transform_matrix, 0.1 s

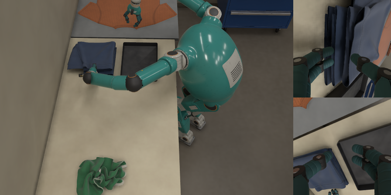R 516 74 197, 14 10 -99, -95 -25 -16, 35, tips 0 -27 145, 12 26 147, -12 25 146. L 523 458 58, 42 -61 -67, 39 -55 74, 30, tips 0 24 145, 12 -23 147, -12 -23 146. Base. Camera -517 1363 1651, 34 -47 -81, -82 -58 0
right matrix: 0.263 -0.955 0.139 0.516 -0.963 -0.251 0.098 0.074 -0.058 -0.159 -0.985 0.197; gripper: 0.035; thumb: 0.000 -0.027 0.145; index: 0.012 0.026 0.147; middle: -0.012 0.025 0.146
left matrix: 0.820 0.386 0.422 0.523 0.572 -0.549 -0.609 0.458 -0.004 0.741 -0.671 0.058; gripper: 0.030; thumb: 0.000 0.024 0.145; index: 0.012 -0.023 0.147; middle: -0.012 -0.023 0.146
base: 0.000 0.000 0.000

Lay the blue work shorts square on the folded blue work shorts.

right thumb: 0.000 -0.027 0.146; index: 0.012 0.027 0.147; middle: -0.012 0.025 0.147
left matrix: 0.820 0.386 0.422 0.527 0.572 -0.549 -0.609 0.448 -0.004 0.741 -0.671 0.057; index: 0.012 -0.023 0.146
